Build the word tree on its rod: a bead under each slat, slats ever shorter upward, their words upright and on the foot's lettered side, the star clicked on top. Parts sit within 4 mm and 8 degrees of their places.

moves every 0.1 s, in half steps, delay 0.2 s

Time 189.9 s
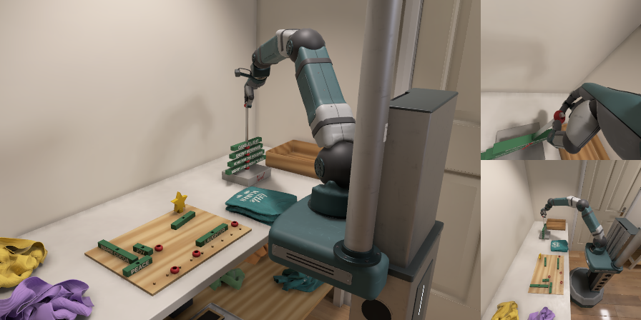C519 R509581637484599499495500600010t519529607i518562608m507545564e546515524

R504520499503528525500
R502518498505528525500
R502514498505526527500
R502514500505524525500
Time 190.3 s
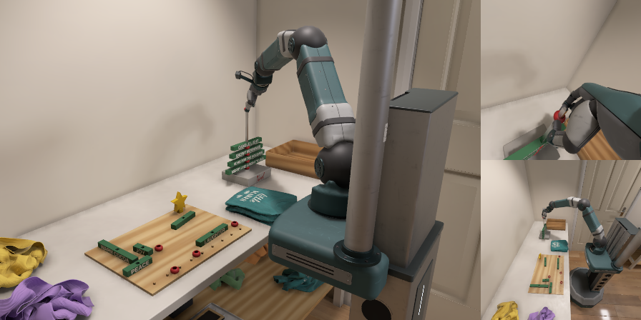C519 R509585637467594506516499599010t519529607i519562608m507545564e547513522

R502520500504514517500
R500534500
R500556502
R500574500500500500500
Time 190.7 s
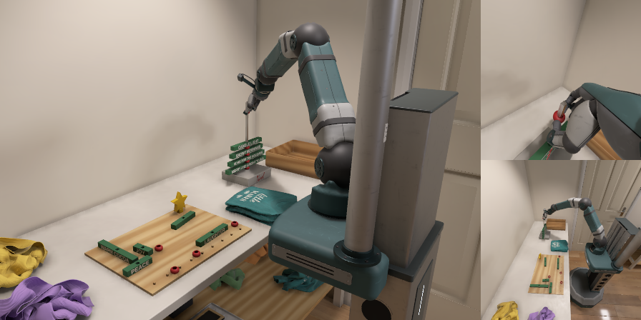C519 R508588637455588514530500596010t519529607i519562608m507545564e547513521

R500584500
R500582500
R500570500
R500558500
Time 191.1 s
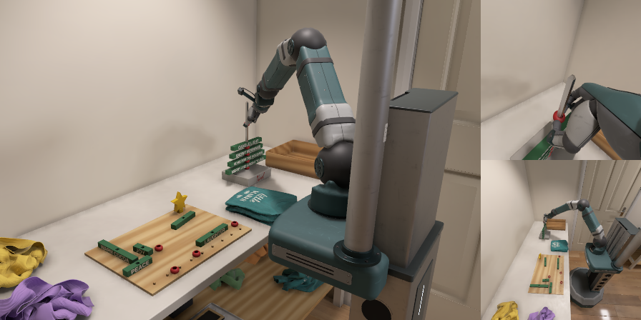C519 R508601637455588514530500595010t519529607i519562608m507545564e546516525

R498542500
R500530500
R500516500
hold
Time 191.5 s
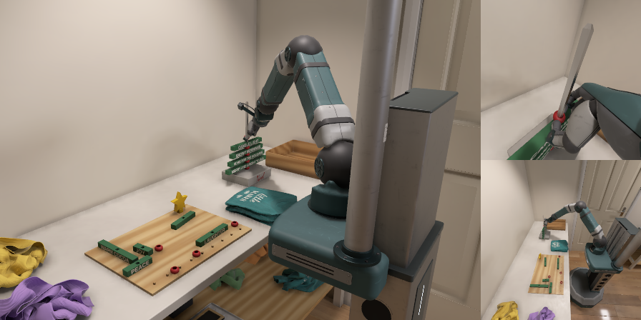C519 R508614637455588514530500596010t519529607i519562608m507545564e545521530

hold
Rt499501499i500498499
Rt500500501i500499500
Rt500498500i500502500
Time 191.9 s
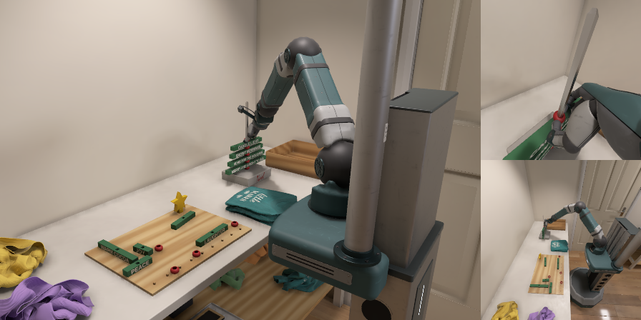C519 R508616637455588514530500596010t519529607i519562608m507545564e545521530

Rt500495500i500504500
Rt498491500i499511499m500499502
Rt497491500i498512499m500499505
Rt497491500i498510499m500500506
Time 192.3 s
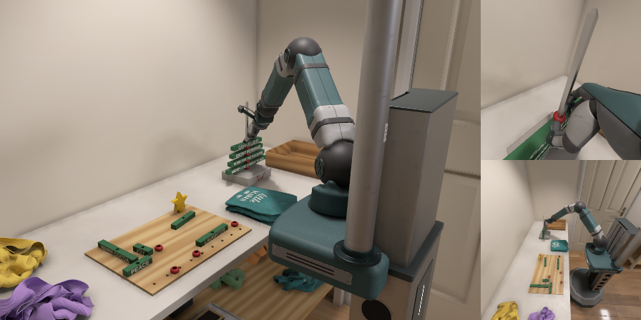C519 R508616637455588514530500596015t520525607i518565608m507545565e545521530

Rt497495499i498506500m500500506
Rt498498499m500500505
Rt500504499i500497500m500500503
Rt500506499i500495500m500500498
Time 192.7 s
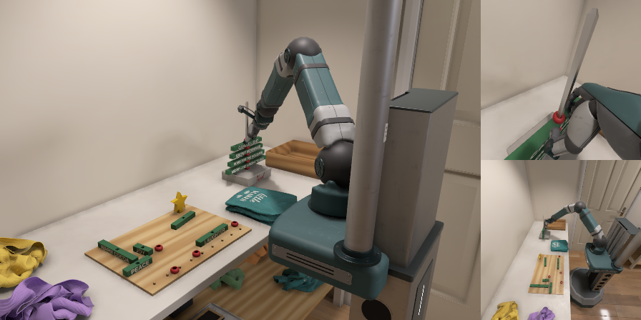C519 R508616637455588514530500596029t517517607i516577607m507544571e545521530

hold
Ri500497500m500500497
R500494500t501500502i500500502
R500484500t500495508i499505507m500500501
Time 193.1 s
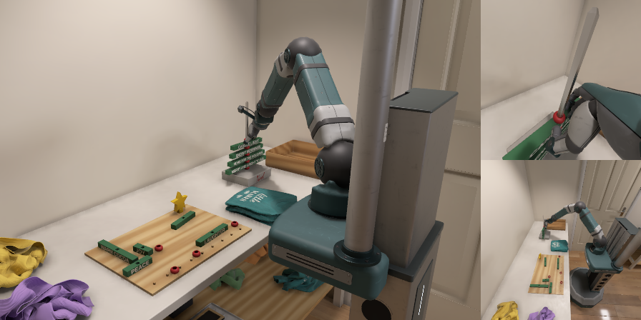C519 R508616637455588514530500596022t516521606i517573607m507544571e545521530

R500478500t499489511i498511511m500500503
R500476500t499487510i499512510m500500504
R500482500t498491506i500508506
R500490500i500504503
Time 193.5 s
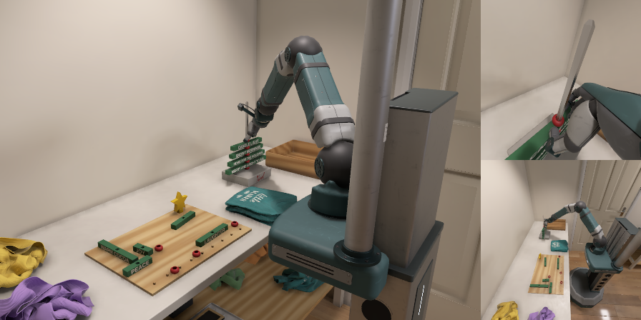C519 R508613637455588514530500596033t516515615i515581616m507544572e545520529

Rt500498501
Rt501498501
hold
Ri500501500
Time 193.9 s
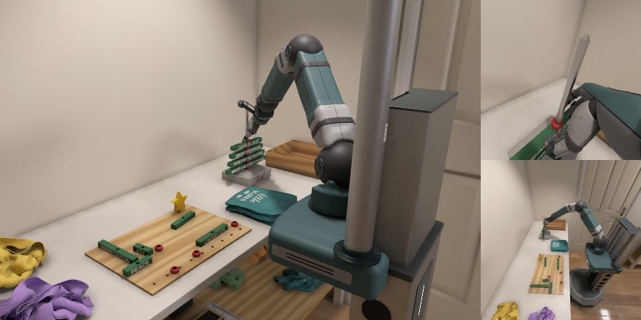C519 R508611637455588514530500596044t515506620i515587621m507544574e545519528

Rt500495502i500505502
Rt503489504i500509504
Rt497485503i500512503
Rt500488501i501510501
Rt501493499i501508499
Rt501496499
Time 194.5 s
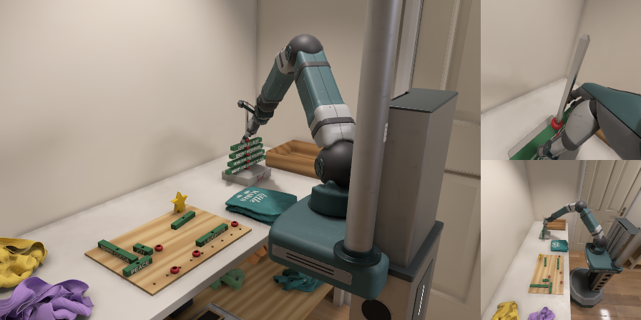C519 R508611637455588514530500596066t514491624i515601624m507544574e545519529

hold
hold
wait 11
R510490489498502500500t499518502i499482502
R520482474494504499500
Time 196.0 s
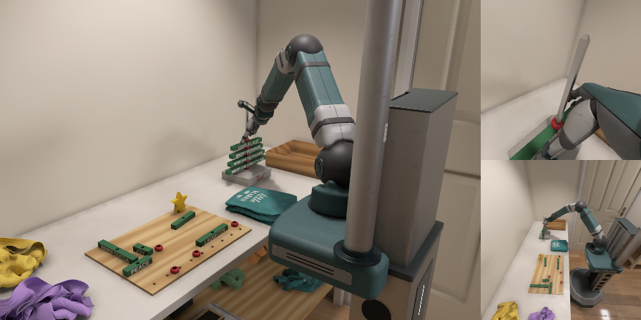C519 R508611637455588514530500596072t516487623i516605624m507544574e545519529

R524480445488506500500t500515501i500485501
R519486418482508502500t500510500i500489500
R505494402475508503500t500512500i500490500
R492502396471508504500t500504500i500497500
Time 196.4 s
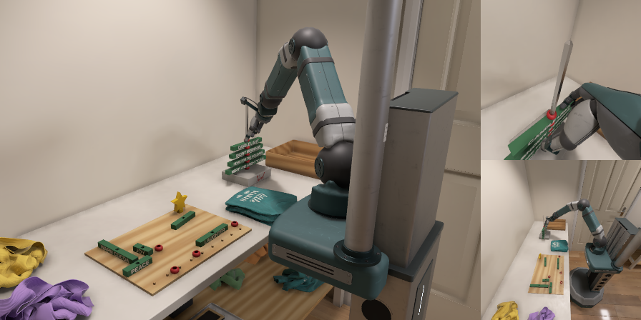C519 R512607626455589509533507594043t515506625i515585626m507544574e548512521

R481508397469510504500t501507499i501495499m500500497
R473512400469510504500t500502500i500498500m499500500
R465516400467510504500t500503500i500498500m500500501
R456518403467510502500i500497500m500500501
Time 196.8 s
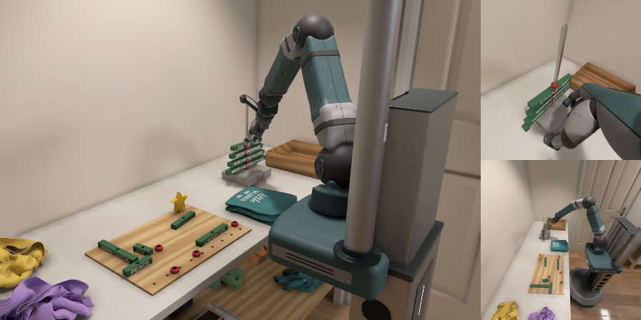C519 R509609605451587495539527588031t515515624i515578625m506544573e548506511

R450520405469512502500t500506499i500492499m500500497
R446522408470512500500t500501500i500501500m500500501
R441522409470512498500i500503500m500500501
R437524411470512496500
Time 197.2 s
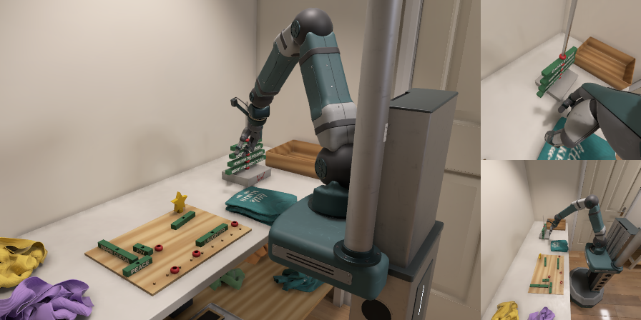C519 R501612587449584482545543578025t515518624i515573625m506544572e546504507

R433526412473514494500
R431526414473514492500
R428526416475514491500
R426526418478514487500
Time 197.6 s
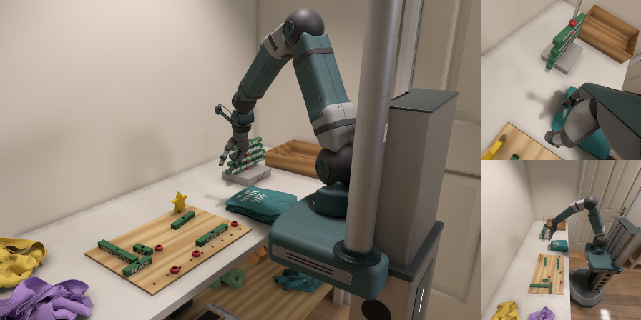C519 R487617567449580469554557562029t515517625i515577625m506544574e539504504

R424526417478514485500
R424526419480514483500
R426526422484514482500
R426526422487514478500
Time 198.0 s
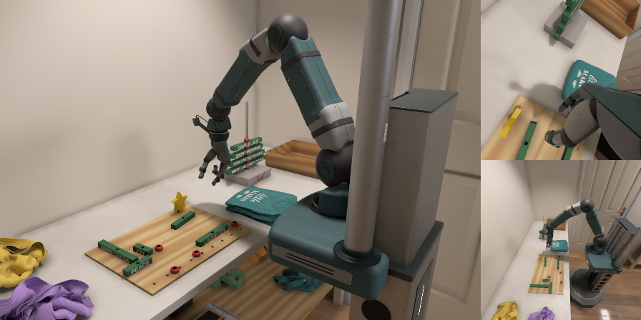C519 R472623549454580462566560546029t515517625i515577625m506544574e528508503

R425526424489514476500
R427526424491514477500
R427524424495514475500
R429524424497514473500
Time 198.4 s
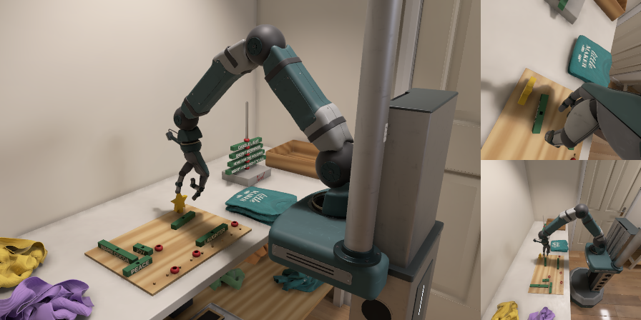C519 R456628532463584460579551534029t515517625i515577625m506544574e514515501

R429524424499514474500
R431524424502512472500
R432524422506512473500
R434524423508512473500
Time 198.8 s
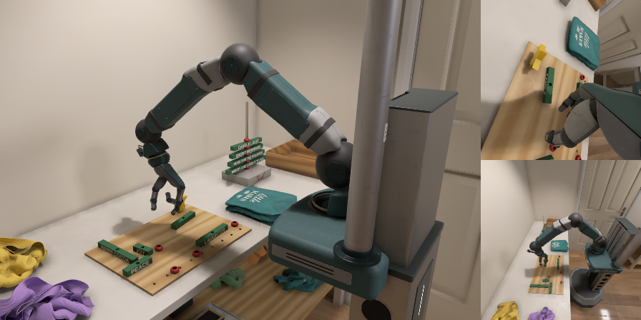C519 R441633516476590463591534525029t515517625i515577625m506544574e498527496

R436522421510510473500
R438522421512510473500
R446520424513508478500
R454520433513506480500
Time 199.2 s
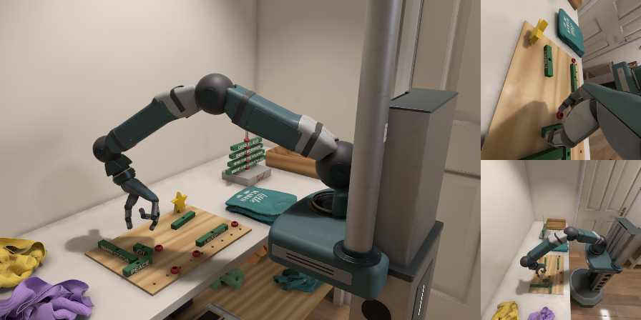C519 R428638498493595471597513519029t515517625i515577625m506544574e484546487

R468514451508504485500
R480512471505502491500
R491506489
R496502499500500500500
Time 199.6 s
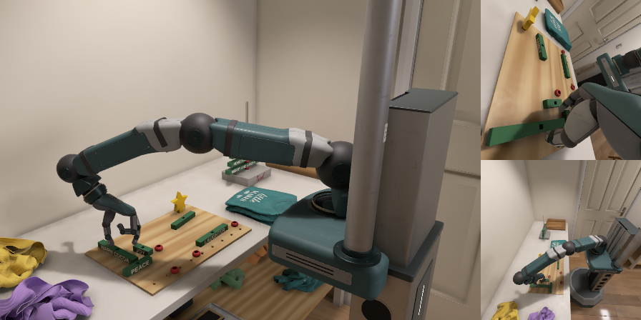C519 R421642487504598478599500516029t515517625i515577625m506544574e477566480

hold
hold
hold
hold
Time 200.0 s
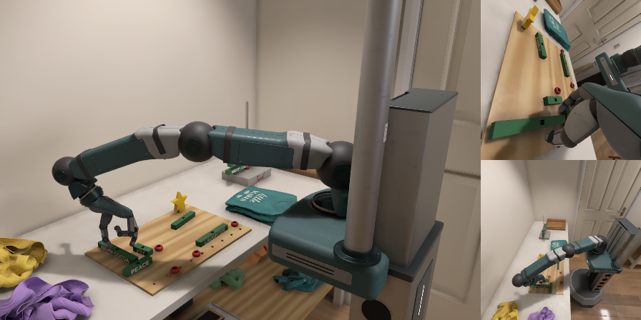C519 R421642487504598479599500516029t515517625i515577625m506544574e477568479

hold
R502506500
R504514501
R504518501
R502520500
R500520500
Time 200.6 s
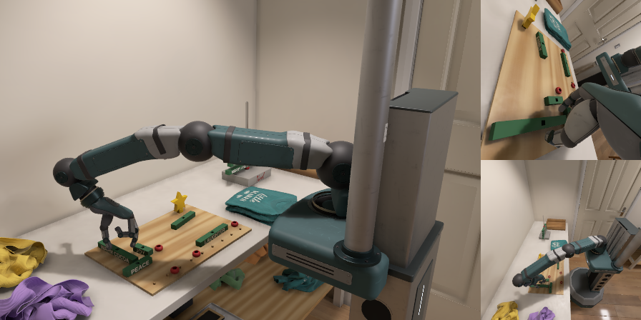C519 R421643487504598478599500517029t515517625i515577625m506544574e477568479

R500520500
R500514500
R500508500
R500504500
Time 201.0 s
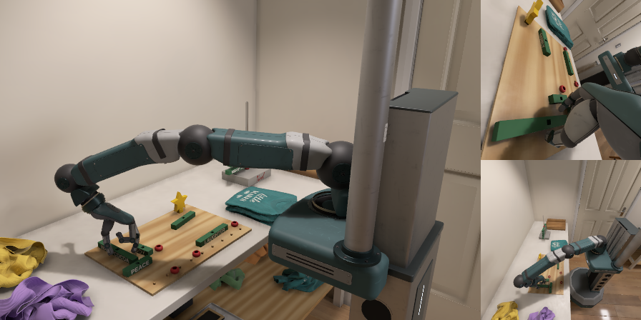C519 R421648487504598478599500517029t515517625i515577625m506544574e477571480

hold
hold
hold
Rt500506500i500496500
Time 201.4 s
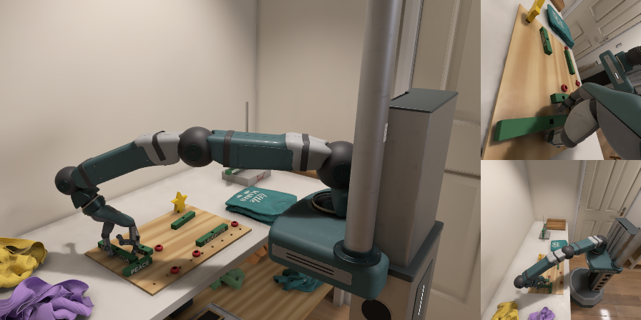C519 R421649487504598478599500517029t515517625i515577625m506544574e477571480

hold
Ri500496500
Rt500505500i500496501
Rt500504500i500496500
Rt500505500i500495500
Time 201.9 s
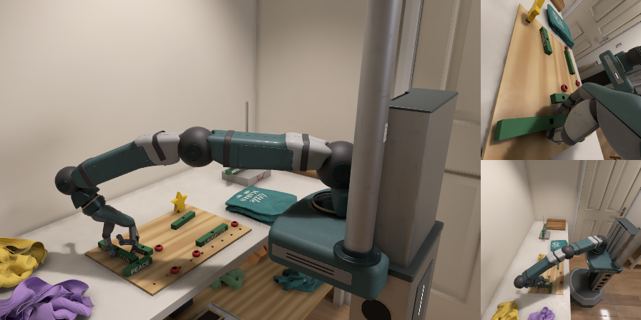C519 R421649487504598478599500517022t515522625i515573625m506544574e477571480

Rt500505500i500494500
Rt500505500
Rt500501500i500499500
Rt500504499i500496499
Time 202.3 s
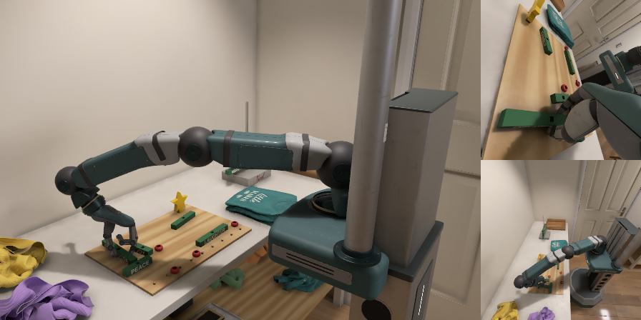C519 R421649487504598478599500517013t515528625i515567626m506544574e477571480

Rt501507498i501493498m500500497
Rt501510497i501490497
Rm500500497
Rt500508498i500493498m500500497
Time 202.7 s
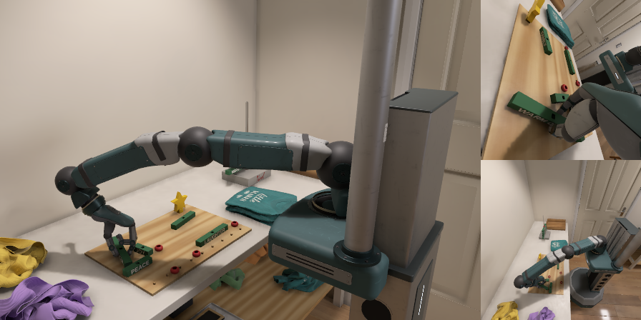C519 R421649487504598478599500517008t515531624i516564625m506544572e477571480

Ri501493498m500500497
Rm500500497
Rm500500497
R500492500m500500497
